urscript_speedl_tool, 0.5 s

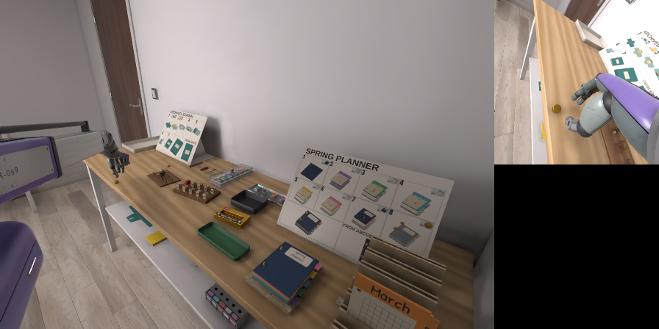R -620 459 997, 0 100 0, -12 0 99, 34, tips 14 23 122, 24 72 123, 6 72 123, -9 31 78, -18 32 70. Base. Camera 517, 0 38 92, 100 -1 0

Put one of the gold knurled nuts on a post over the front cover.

speedl(in_tool([0.034, -0.005, 0.075, 0.00, 0.00, 0.00]), a=5)
rq_move(161)
set_thumb([0.000, 0.000, 0.000])
set_index([0.000, 0.000, 0.000])
set_middle([0.000, 0.000, 0.000])
set_ring([0.000, 0.000, 0.000])
set_little([0.000, 0.000, 0.000])
set_base([0.000, 0.000, 0.000])
